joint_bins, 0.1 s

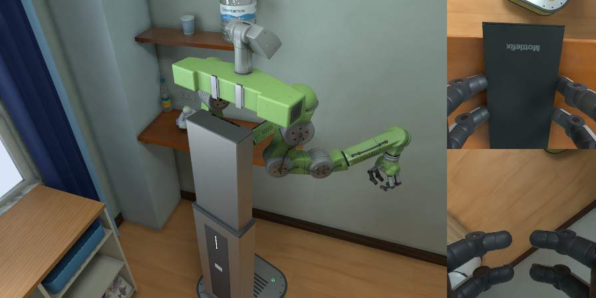R joints 44 -21 88 47 116 153 1, 370 -479 1085, 0 0 -100, 33 94 0, 15, tips 18 -16 130, 18 15 130, -18 15 130, -18 -15 131. L joints -21 -9 33 84 126 139 79, 432 59 936, 0 0 -100, -36 93 0, 64, tips 19 39 146, 18 -40 146, -18 -41 146, -18 39 146. Torso joints 843. Base. Camera -809 -676 2093, 58 54 -61, 66 -75 -4

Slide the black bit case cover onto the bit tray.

128 128 128 128 128 128 128 30 128 128 128 128 128 128 128 128 128 128 128 128 129 130 128 126 128 128 127 99 128 128 128 128 128 128 128 128 128 128 128 128 128 128 128 128
